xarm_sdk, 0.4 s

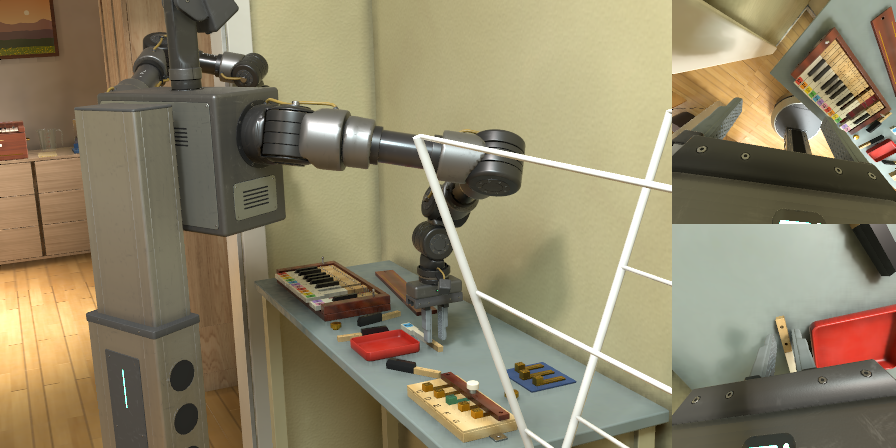R 340 -391 30, 0 0 -100, -87 50 0, 23. L 521 265 298, 0 0 -100, 0 -100 0, 110. Base. Camera -1131 -1339 677, 75 62 -22, 62 -78 -5
right.set_servo_cartesian([340.0, -391.4, 30.1, 179.8, 0.1, -119.7])
right.set_gripper_position(177)
left.set_servo_cartesian([520.6, 264.9, 298.1, 180.0, 0.1, 0.0])
left.set_gripper_position(850)
base.move(0.0, 0.0, 0.0)

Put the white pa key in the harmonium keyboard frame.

right.set_servo_cartesian([340.1, -391.3, 17.2, 179.9, 0.2, -119.7])
right.set_gripper_position(0)
left.set_servo_cartesian([520.7, 264.9, 298.0, 180.0, 0.1, 0.0])
